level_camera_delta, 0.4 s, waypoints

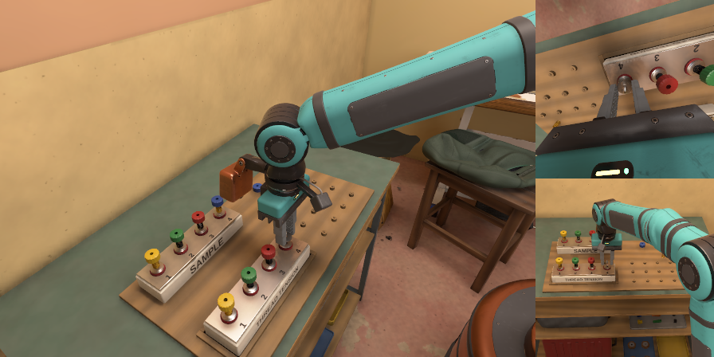R 15 473 455, 0 100 0, -56 0 -83, 25. Camera 1279, -3 59 81, 100 4 0

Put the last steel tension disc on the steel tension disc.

R500513500500500500475
